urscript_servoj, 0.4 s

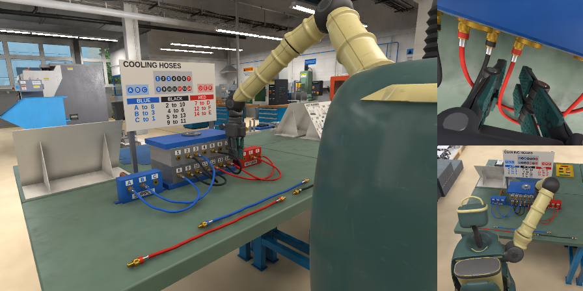R joints 151 32 -5 100 -33 -50 15, 704 -514 100, 1 0 -100, -24 -97 0, 22. Torso joints 549. Base. Camera 73 458 391, 59 -78 -21, -80 -59 -3
servoj([2.6409, 0.5559, -0.0931, 1.7423, -0.5770, -0.8647, 0.2573])
rq_move(204)
set_torso([0.549])
set_base([0.000, 0.000, 0.0000])

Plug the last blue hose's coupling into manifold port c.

servoj([2.7616, 0.5538, -0.0399, 1.8206, -0.6161, -0.9456, 0.1357])
rq_move(110)
set_base([0.000, 0.000, 0.0005])
